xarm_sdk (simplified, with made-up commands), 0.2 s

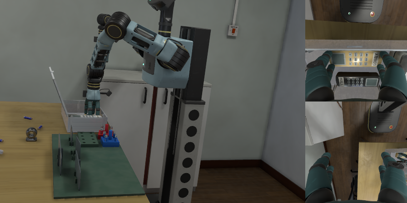R 272 -420 272, 0 0 -100, 0 100 0, 112, tips 19 -66 131, 19 66 131, -19 66 131, -19 -66 131. L 368 -39 37, 0 0 -100, -3 100 0, 109, tips 19 62 131, 19 -63 131, -19 -62 131, -19 62 131. Base. Camera 623 1634 525, -31 -92 -23, -95 29 10
right.set_servo_cartesian([272.1, -420.1, 271.6, 179.9, -0.1, 180.0])
right.set_gripper_position(850)
right.move_thumb(18.6, -65.9, 131.1)
right.move_index(18.6, 65.7, 131.2)
right.move_middle(-18.6, 65.7, 131.2)
right.move_ring(-18.6, -65.7, 131.2)
left.set_servo_cartesian([367.5, -39.4, 37.1, -179.8, 0.2, -178.3])
left.set_gripper_position(828)
left.move_thumb(18.5, 62.4, 131.4)
left.move_index(18.6, -62.6, 131.3)
left.move_middle(-18.6, -62.2, 130.9)
left.move_ring(-18.6, 61.8, 131.2)
base.move(0.0, 0.0, 0.0)

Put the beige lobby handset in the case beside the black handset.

right.set_servo_cartesian([272.3, -419.9, 271.7, 180.0, -0.1, 180.0])
right.move_thumb(18.6, -65.8, 131.2)
left.set_servo_cartesian([365.5, -33.6, 35.6, -179.8, 0.0, -178.3])
left.set_gripper_position(823)
left.move_thumb(18.5, 62.4, 131.5)
left.move_index(18.6, -62.2, 131.8)
left.move_middle(-18.6, -62.2, 131.2)
left.move_ring(-18.6, 63.0, 131.2)
base.move(0.0, 0.1, 0.0)
